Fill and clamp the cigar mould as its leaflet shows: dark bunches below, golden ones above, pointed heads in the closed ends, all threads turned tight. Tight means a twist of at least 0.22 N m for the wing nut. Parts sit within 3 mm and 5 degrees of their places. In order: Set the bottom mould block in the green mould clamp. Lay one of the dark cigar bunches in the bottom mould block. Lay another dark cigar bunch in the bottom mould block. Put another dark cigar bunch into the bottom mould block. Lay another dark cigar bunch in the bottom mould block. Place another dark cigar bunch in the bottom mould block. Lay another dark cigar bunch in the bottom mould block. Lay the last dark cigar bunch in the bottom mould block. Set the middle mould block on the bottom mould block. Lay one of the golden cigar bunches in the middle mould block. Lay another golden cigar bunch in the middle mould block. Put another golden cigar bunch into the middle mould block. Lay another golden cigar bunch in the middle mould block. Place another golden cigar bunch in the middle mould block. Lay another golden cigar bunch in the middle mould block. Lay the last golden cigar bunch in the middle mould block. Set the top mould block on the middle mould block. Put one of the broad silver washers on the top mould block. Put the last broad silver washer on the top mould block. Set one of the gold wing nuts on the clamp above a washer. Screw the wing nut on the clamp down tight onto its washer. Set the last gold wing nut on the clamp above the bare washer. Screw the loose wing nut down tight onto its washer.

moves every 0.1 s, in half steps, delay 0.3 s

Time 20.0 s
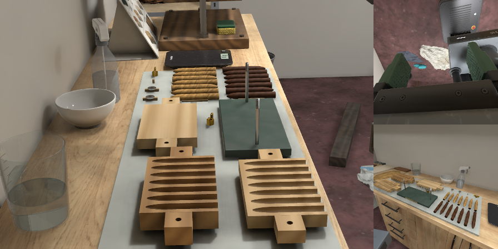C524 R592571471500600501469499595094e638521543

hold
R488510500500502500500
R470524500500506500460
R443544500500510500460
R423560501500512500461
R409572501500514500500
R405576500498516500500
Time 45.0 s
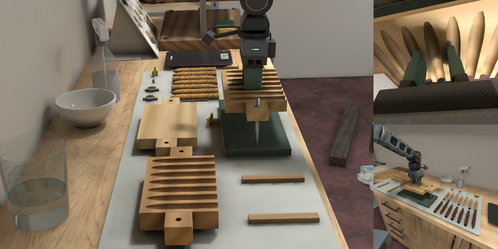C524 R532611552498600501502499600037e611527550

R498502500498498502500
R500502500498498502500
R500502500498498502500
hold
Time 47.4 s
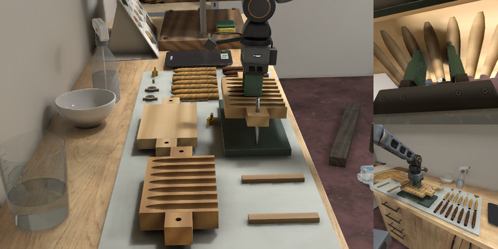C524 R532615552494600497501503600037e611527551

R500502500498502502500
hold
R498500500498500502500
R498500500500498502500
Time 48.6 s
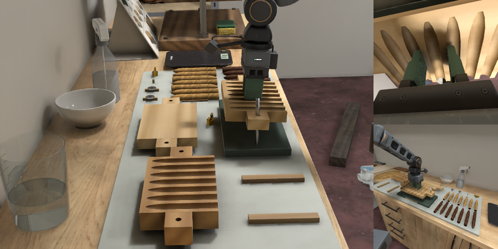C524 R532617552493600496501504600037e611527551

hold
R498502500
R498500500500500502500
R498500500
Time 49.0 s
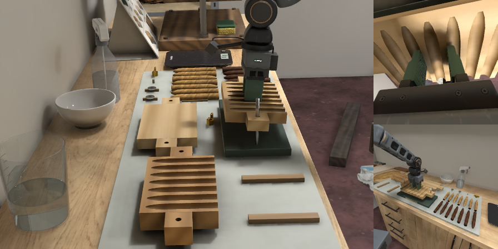C524 R532618552492600496501504600037e611527551

R500500500500498502500
hold
R498502498
R498502498498498500500
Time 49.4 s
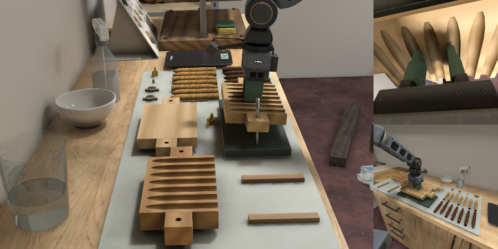C524 R532619552491600496501504600037e611527551

hold
R500500498498500502500
R500500498498502502500
R500500498
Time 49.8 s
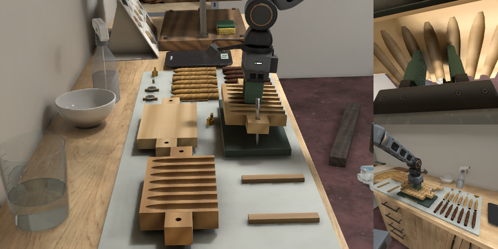C524 R532619552492600496501504600037e610527551

R500502500
R500502500500502502500
hold
R500500498500500502500
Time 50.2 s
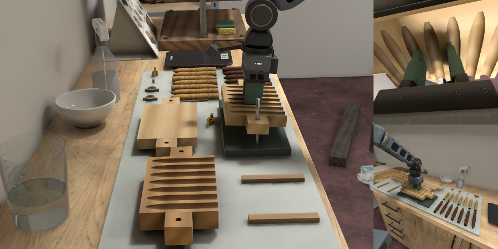C524 R532620552491599495501505600037e610527551

R500502498500498502500
hold
R500504500498498500500
hold
R500500500
R500496498500500500500
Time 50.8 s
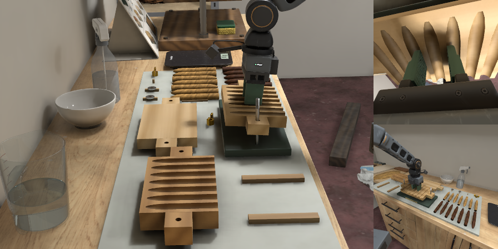C524 R532620552490599496501504600037e610527551

R500498498
R500500498498502500500
R500502500
hold
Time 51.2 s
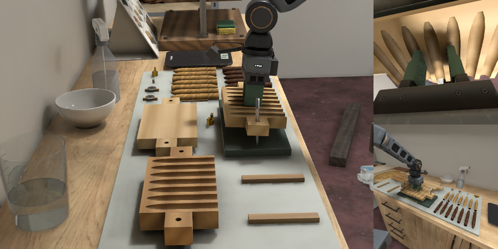C524 R532621552491599495501505600037e610527552

R500502498500500502500
R500500498
R500500498498498502500
R500500500
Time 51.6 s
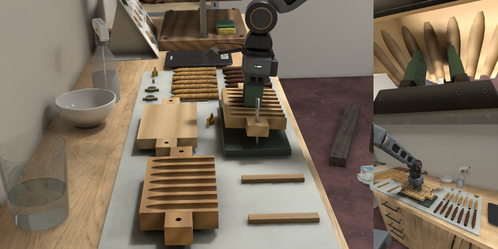C524 R532622552491599494501506600037e609528552

hold
hold
R498516500501498494500
R496530501502498488500
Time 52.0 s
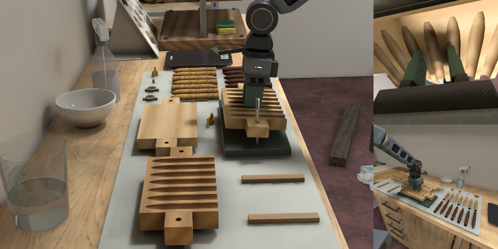C524 R532622552490599494501506600037e610527552

R496532501502498488500
R498520500
R498508500
hold
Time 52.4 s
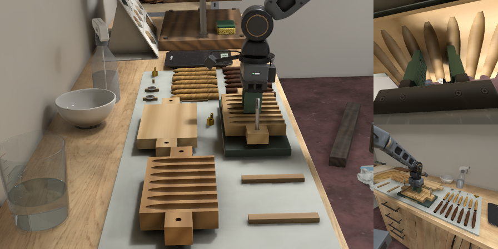C524 R531626552496600496501504600037e606529552

hold
R498498500500500500500
hold
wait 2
R500498500
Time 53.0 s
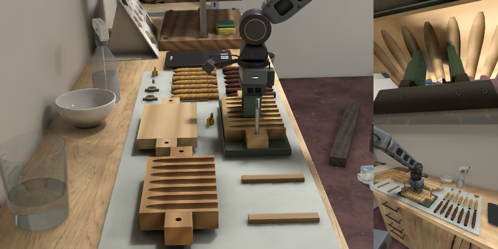C524 R531627552497600496501504600037e604530552

hold
hold
hold
R500500500500500500510
R500500500500500500508
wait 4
R500496500
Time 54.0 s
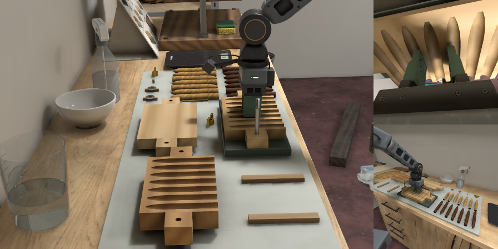C524 R531627552497600496501504600037e604530552

R500480500
R499462504500506500500
R497446523498532498500
R496438541498562498483
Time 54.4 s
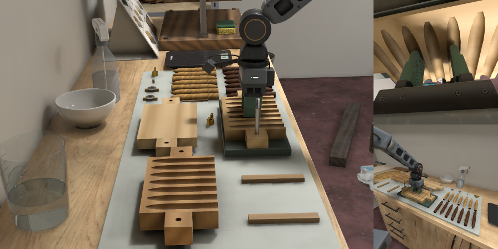C524 R531627552497600496501504600045e604530551

R496436555497582496500
R495436561499590496500
R495446563499594494500
R493456564497594494500
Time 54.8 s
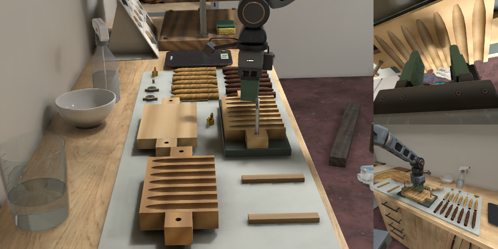C524 R531617557497600496523505597045e608528553

R493466562497594496500
R493476564499594496500
R495486561499594496500
R495496561499594496500
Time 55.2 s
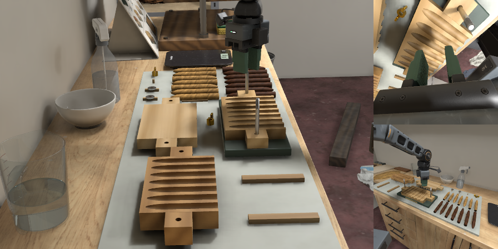C524 R530606569498600497578504563028e610528556

R493502562500594498500
R493512564500594498500
R493522564500594498500
R495534561499592496500
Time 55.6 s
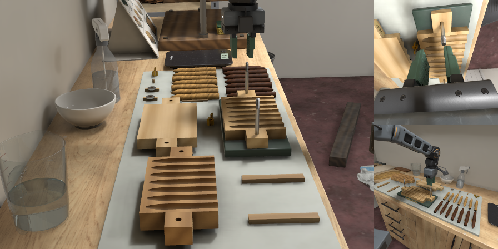C524 R528602583498600497600502499028e608529560

R493546562501592496500
R493558562502592498500
R492572560502590500500
R494578555502584500500
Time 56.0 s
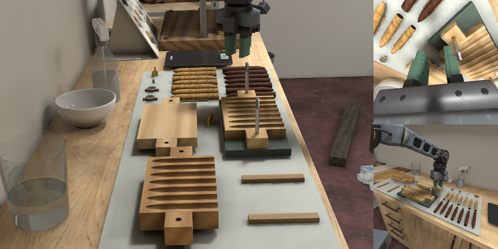C524 R527607596499600498577499437028e603533566

R494572545500570500500
R497558533500552500500
R499540518502528500500
R499524506502510500500
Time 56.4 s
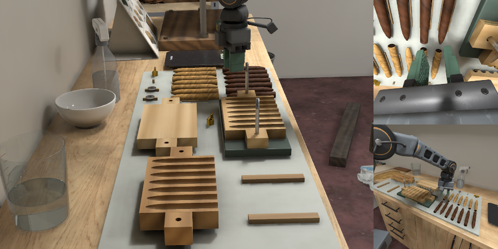C524 R526621608500600499524499403028e597539573

R500510500
hold
hold
R500502500
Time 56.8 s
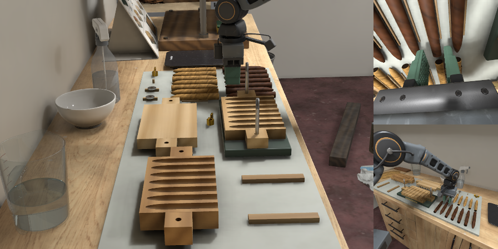C524 R525630613500600500499500400028e593543576

R502516500
R504530499500502498500
R504534499
R502526500500500500487
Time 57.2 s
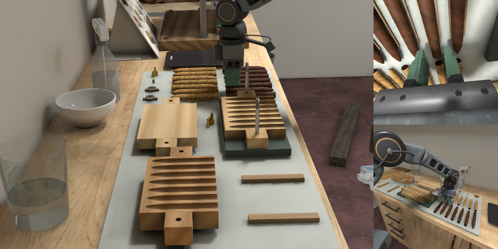C524 R525631613500600500500500400028e593544576

R502516498
R500506500
hold
R500496500
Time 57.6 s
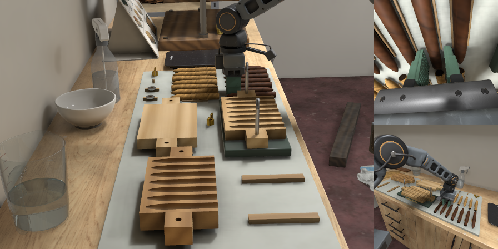C524 R526637612501600500499500400028e592545577

R500476500
R501452494500496500497
R506432473500470500500
R512420446500440500500
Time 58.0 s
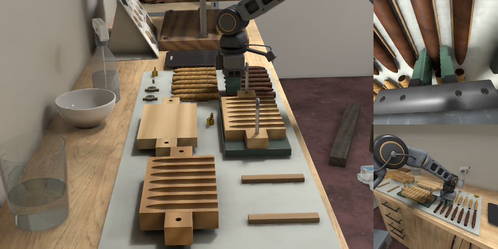C524 R526636612501600500499500400017e592545577

R518406427500420500500
R519400421500412500500
R521400418500410500500
R521402418500410498500
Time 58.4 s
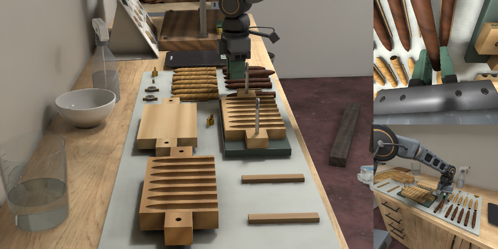C524 R527622605500600500527500404017e597539573

R520410416500408498500
R520422416500406498500
R520442416500406498500
R520462416500408498500
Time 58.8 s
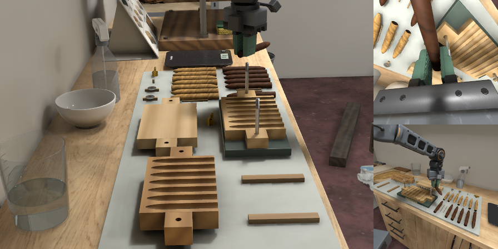C524 R532601588500600501579500439017e608529562

R518494417498406498500
R518522417498406498500
R518544417500408500500
R518556417500410500500
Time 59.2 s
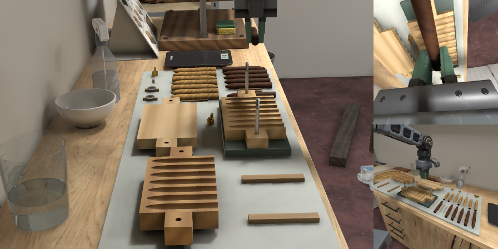C524 R536590571501600501600499501017e617525555

R520568416498408500500
R519576419498408498500
R521578418500408500500
R519576421500412500500
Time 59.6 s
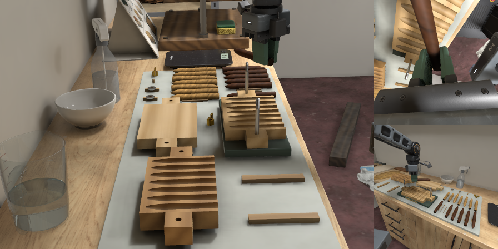C524 R540600554501600501578499563017e621523551

R516568429498422500500
R512558444498436500500
R508546469500462500500
R505538489
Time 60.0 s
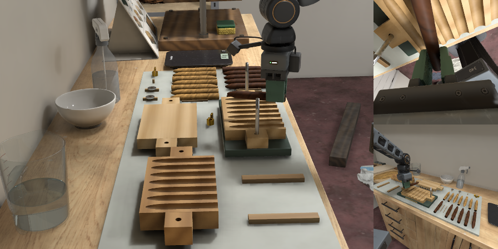C524 R544616537500600501524499597017e618524547

R500528500
R500518502
R500508500
hold
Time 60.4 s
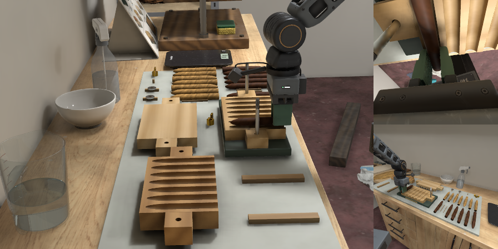C524 R545626531501600501500499600017e614526544

hold
R500500500
hold
hold
hold
R500500500500500500504
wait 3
R500494500
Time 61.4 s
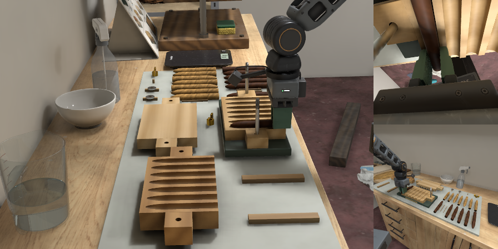C524 R545627531500600501501499600017e613526544

R500476500
R500466516
R502476556
R503494594500500500507
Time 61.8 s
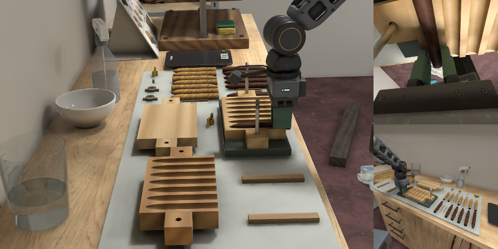C524 R545626531501600501501499600021e613526544

R505502620
R504504629
R505506633
R505510633
